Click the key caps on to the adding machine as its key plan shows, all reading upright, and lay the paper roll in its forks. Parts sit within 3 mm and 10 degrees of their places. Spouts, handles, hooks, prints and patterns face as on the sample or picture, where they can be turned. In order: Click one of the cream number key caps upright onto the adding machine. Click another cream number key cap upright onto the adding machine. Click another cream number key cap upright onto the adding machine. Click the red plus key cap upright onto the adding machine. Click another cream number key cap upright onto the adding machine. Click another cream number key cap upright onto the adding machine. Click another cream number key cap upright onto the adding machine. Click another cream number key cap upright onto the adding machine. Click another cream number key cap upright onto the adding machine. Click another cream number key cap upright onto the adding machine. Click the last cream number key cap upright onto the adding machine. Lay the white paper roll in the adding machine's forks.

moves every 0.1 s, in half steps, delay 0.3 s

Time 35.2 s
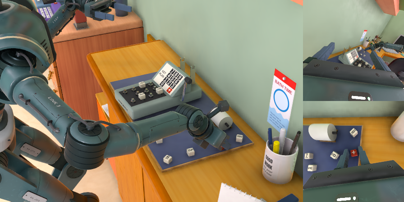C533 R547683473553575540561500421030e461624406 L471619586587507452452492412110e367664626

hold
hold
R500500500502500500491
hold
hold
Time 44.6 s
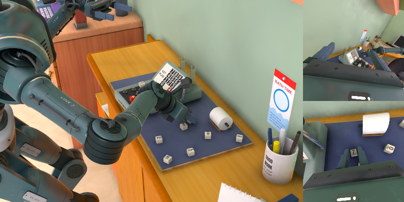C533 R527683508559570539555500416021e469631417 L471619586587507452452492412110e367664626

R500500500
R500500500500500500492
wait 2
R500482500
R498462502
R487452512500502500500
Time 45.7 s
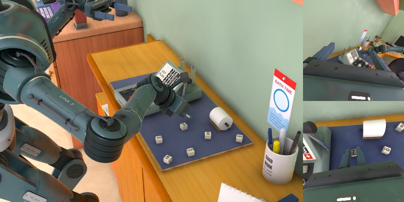C533 R526676509560570539554500416018e470629417 L471619586587507452452492412110e367664626

R436468564
R439474567500504500500
R447480567500504500500
R453486568500504500500
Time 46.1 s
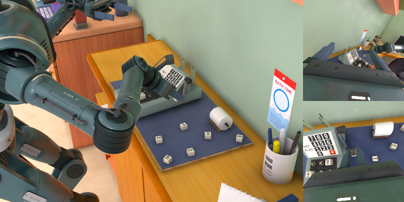C533 R514666519561570538552500415018e475628424 L471619586587507452452492412110e367664626

R459494567500504500500
R466502564500504500500e516508581
R472506557500504500500
R480510547
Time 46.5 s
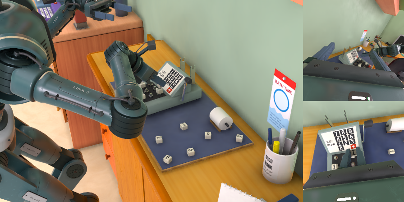C533 R502662534562570536550500413018e481631441 L471619586587507452453492412110e367664626

R486514536500502500500
R491514525500502500500
R493516513500502500500
R497514504
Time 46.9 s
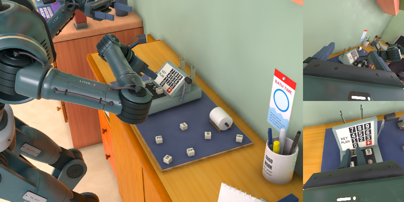C533 R496663546563570534547500412018e484633457 L471619586587507452453492412110e367664626

R500508500
hold
hold
hold
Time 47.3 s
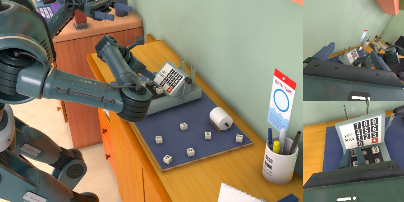C533 R495666550563570533546500411018e483635461 L471619586587507452452492412110e367664626

R500504502
R500510502
R500512500
R500510500
R500512500
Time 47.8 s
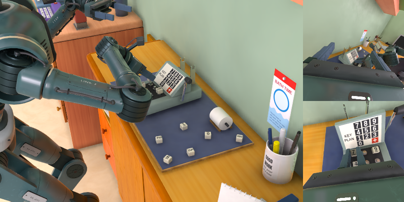C533 R495667550563570533546500411018e483635461 L471619586587507452452492412110e367664626

R500514500
R500516500
R500518500
R498518500
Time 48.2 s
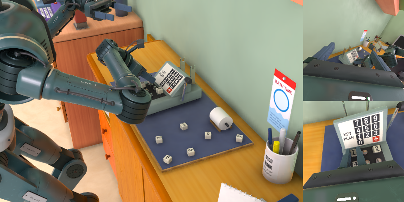C533 R495669550563570533546500411018e483637461 L471619586587507452452492412110e367664626

R500518500
R500514500
R500510500
R500504500
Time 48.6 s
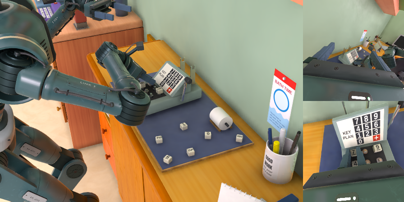C533 R495671550564569533546500411018e482638461 L471619586587507452452492412110e367664626

R500498500
hold
hold
R500496500500500500510
R500496500500500500504
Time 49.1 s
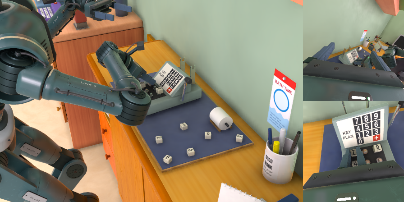C533 R495671550563570533546500411018e482637461 L471619586587507452452492412110e367664626

hold
hold
R500498500
R500482500
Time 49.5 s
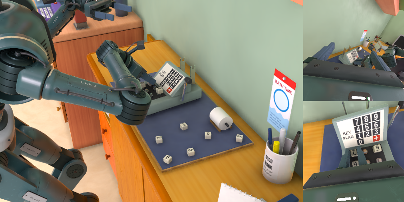C533 R495670550563570533546500411022e482637461 L471619586587507452452492412110e367664626

R500468498
R505472485500502500500
R513482466500504500508
R520490443500504502500e501482445
R525494428500504502500
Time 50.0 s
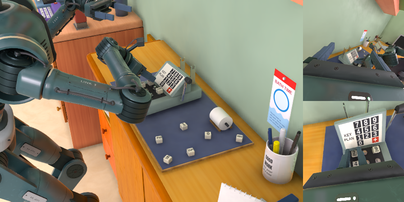C533 R495667550563570533546500411022e483635461 L471619586587507452452492412110e367664626

R530500414500506502500
R532502405500506502500
R533506403498506502500
R535508403498506502500
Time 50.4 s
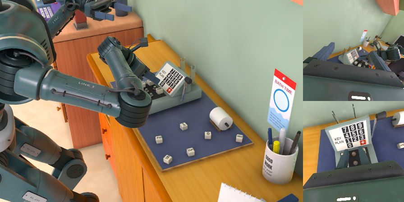C533 R499664538564571531543500410030e483632450 L471619586587507452452492412110e367664626

R535510403500504502500e455476405
R533514403500504502500e448472405
R535516401500506502500e444474417
R535520401499506504500e440476424
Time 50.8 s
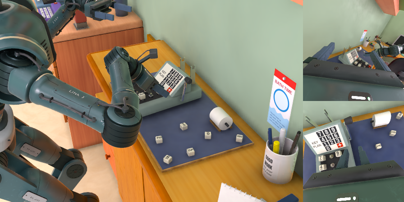C533 R506665517564572527539500408030e476630428 L471619586587507452452492412110e367664626

R535522403498504502500e440474434
R533526403498506502500
R531526410500506502500
R527526418500506502500
